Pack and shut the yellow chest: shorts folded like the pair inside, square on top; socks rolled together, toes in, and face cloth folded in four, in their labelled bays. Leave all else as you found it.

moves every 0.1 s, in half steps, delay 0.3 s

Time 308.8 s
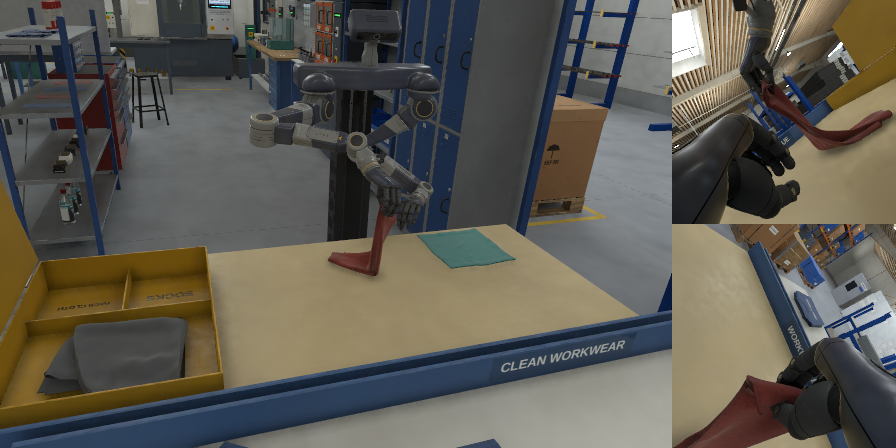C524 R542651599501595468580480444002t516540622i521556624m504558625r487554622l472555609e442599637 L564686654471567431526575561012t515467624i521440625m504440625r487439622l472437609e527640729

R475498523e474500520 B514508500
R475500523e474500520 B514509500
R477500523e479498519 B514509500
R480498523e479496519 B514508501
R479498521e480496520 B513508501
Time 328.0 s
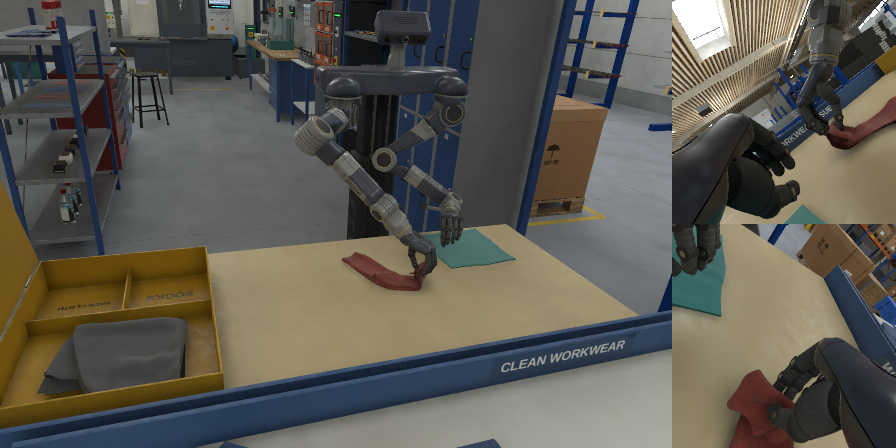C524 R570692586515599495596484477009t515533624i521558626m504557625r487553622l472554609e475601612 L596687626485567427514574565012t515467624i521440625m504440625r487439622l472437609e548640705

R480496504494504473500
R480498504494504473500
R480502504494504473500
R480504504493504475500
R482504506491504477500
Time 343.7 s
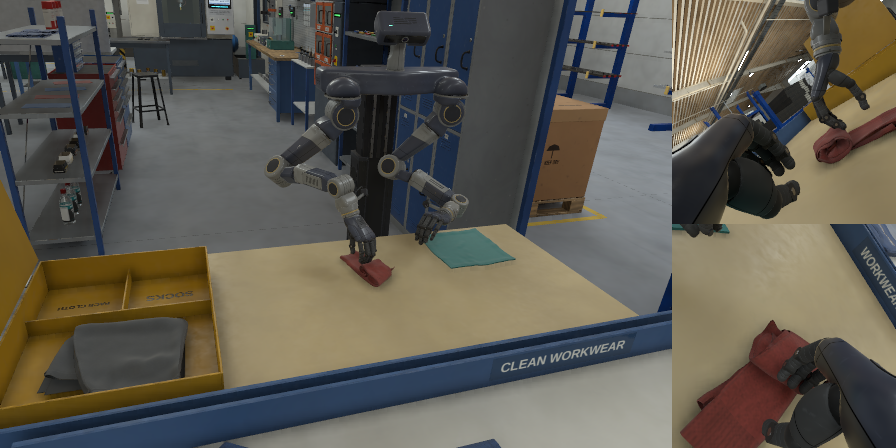C524 R524691607491599508576512436045t515517624i521577625m504577626r487577622l473579609e451644671 L575686626454569444544572554012t515467624i521440625m504440625r487439622l472437609e557650712

R526496485t500498500i500502500r500502500e527522484
R526498483e529524482
R526496483498500499500m500501500r500502500l500501500e528520480
R526498483t500499500e527516481
R527498484t500499500i500501500m500502500l500501500e528516480
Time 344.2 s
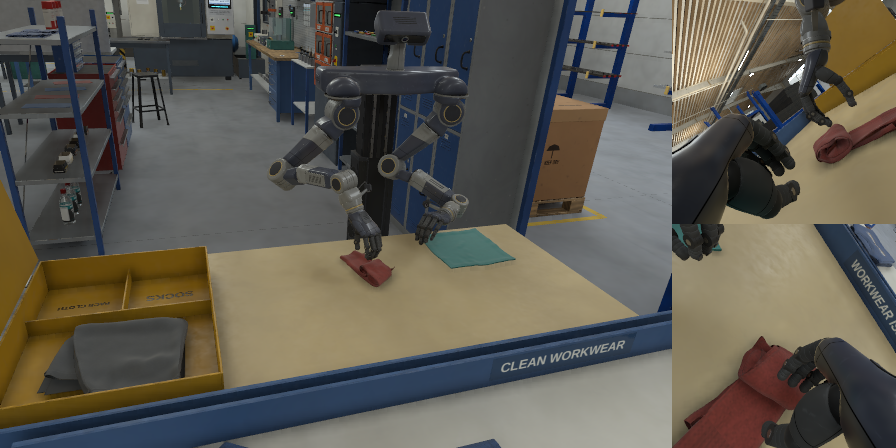C524 R529687604492600506576510436049t515515624i521579625m504579626r487579621l472581609e457648667 L575686626454569444544572554012t515467624i521440625m504440625r487439622l472437609e557650712

R527498484e528514480
R526500483t500499500i500501500r500501500l500501500e530514481
R526502483502500501500e534514476
R526506483505500507500t500498500i500501500m500501500l500502500e541516472
R524512484508500512500i500501500l500501500e549514465
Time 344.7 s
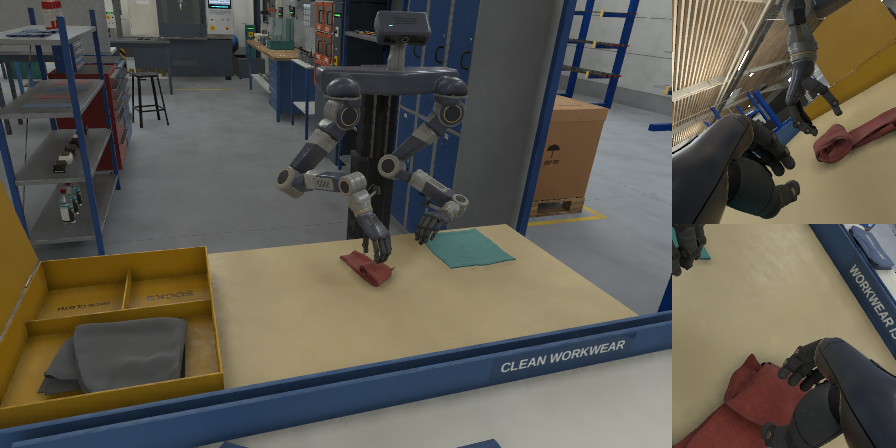C524 R536687598493600506576509436052t515514624i521580625m504581626r487581621l472582610e465653661 L575686626454569444544572554012t515467624i521440625m504440625r487439622l472437609e557649712

R523516486511500515500i500502500r500501500l500501500e553512464
R516522490514500517500e551508462
R512528495517500520500i499500500e547504464
R508530497517500520500i500499500l500499500e544500467
R505528497514500520500t500503500i500497500m500498500r501498500l500497500e539498470
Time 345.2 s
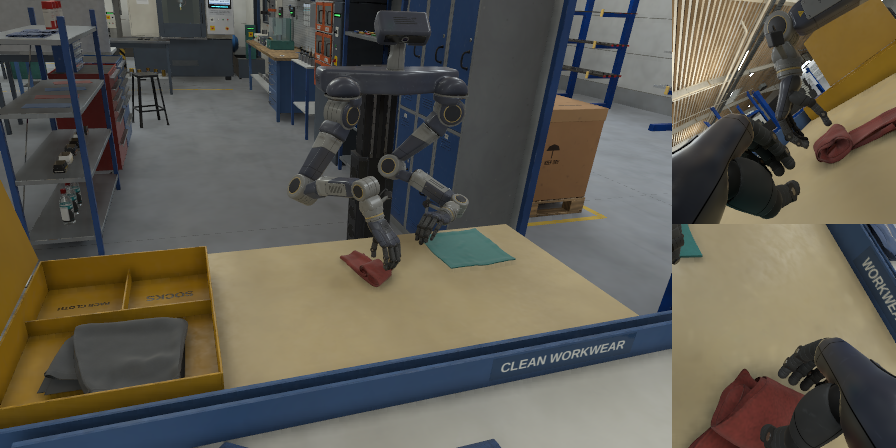C524 R542690593484598514575521437055t515512624i521582625m504581626r487582621l472584609e478656652 L575686626454569444544572554012t515467624i521440625m504440625r487439622l472437609e557650712

R503520500511500518500t501506500m500498499e529496475
R503510503509500514500t500503500i500497500m500496500r500497500e524496481
R500504503508500509500t500505500i500497500m500498500r500493500l500494500e517496486
R499500504506500508500t501512498i500493499m500496499r500493500l500493500
R496500505506500508500t501520496i500489498m501494498r500494500e511498491
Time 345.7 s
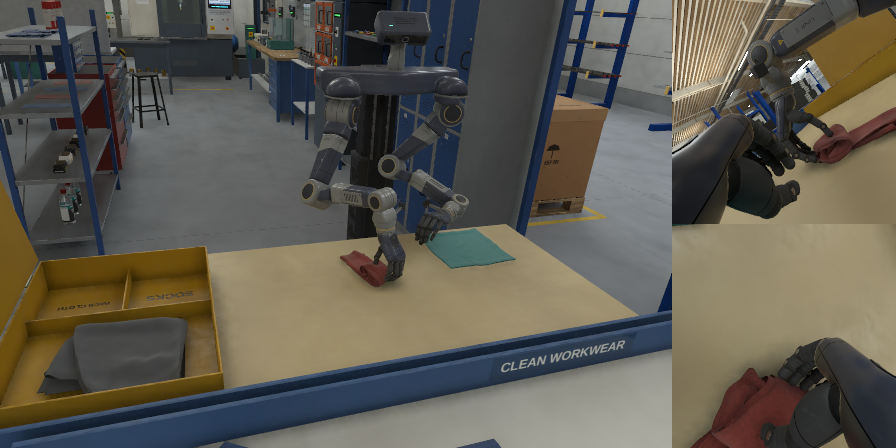C524 R542697593467590528569543442049t515516624i521579625m504580625r488580621l472582610e487655644 L575686626454569444544572554012t515467624i521440625m504440625r487439622l472437609e557649712

R495500506506500508500t501518496i500489499m501493499r500496500l500496500
R496500507506500508500t501512497i500492499m500493500r500495500l500495500
R496500507506500508500t501508498i500493499m500494500r500494500l500494500e511496491
R495502506506500508500t500506499i500494499m500494499r500494500l500494500e511498494
R495502506506500508500t500503500r500495500l500495500e508498494
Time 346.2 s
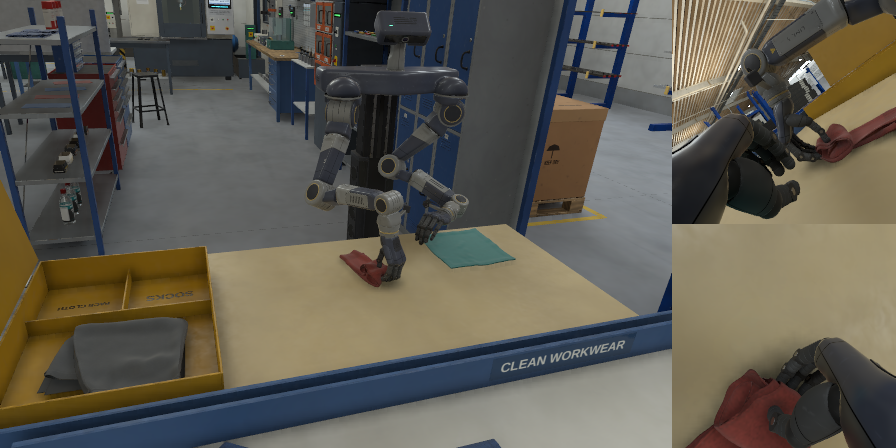C524 R541697594460585534565553445019t516535621i521567624m504571624r488572622l472573610e490654641 L575686626454569444544572554012t515467624i521440625m504440625r487439622l472437609e557650712

R496500505t500499501i500498500m500498500r500496500l500496500
Rt500497502i500500501m500499501r500497500l500497500
Rt499495502r500497500
Rr500497500l500498500
Rt499497501m500499500r500497500l500497500
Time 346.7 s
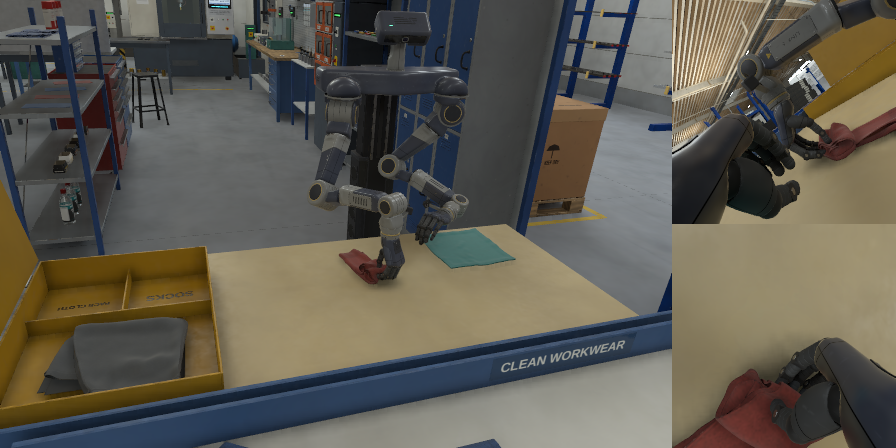C524 R540698595455581538562559448011t516538621i521563624m504565624r488563622l472565610e492654640 L575686626454569444544572554012t515467624i521440625m504440625r487439622l472437609e557650712

Rt500498501
Rt500498501i500501501m500499501
hold
R500498503498500499500r500499500
R497494503497500495500i500499500m500499500r500498500l500499500
R495490503492498491500l500498500
R493488505489500488500
R493488505489500485500i500499500
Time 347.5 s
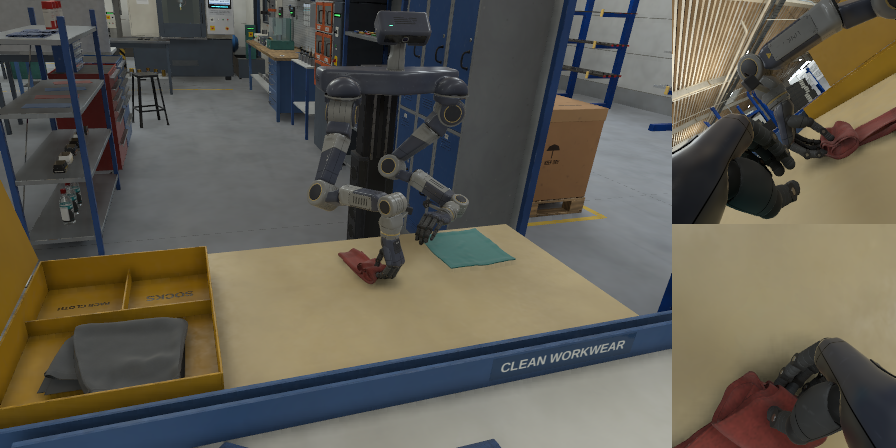C524 R540698595456582537562558447018t515531624i521564626m504564625r488559622l472561610e491655641 L575686626454569444544572554012t515467624i521440625m504440625r487439622l472437609e557650712

R493486505489500485500
R492486506488500487500m500499500
R491486508486500485500
R491486508486498483500r500499500
R491486508486498483500
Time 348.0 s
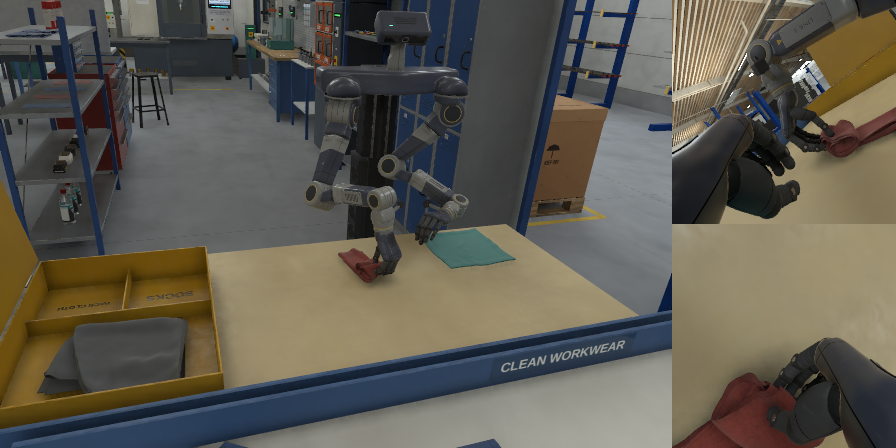C524 R538695595467590529569544443017t515531624i521563626m504563625r488558622l472559610e488659651 L575686626454569444544572554012t515467624i521440625m504440625r487439622l472437609e557650712

R491486511486500483500
R489488512485500481500t500501500
R488488511483500480500
R487486512483500480500i500499500
R487486515485500481500l501499500
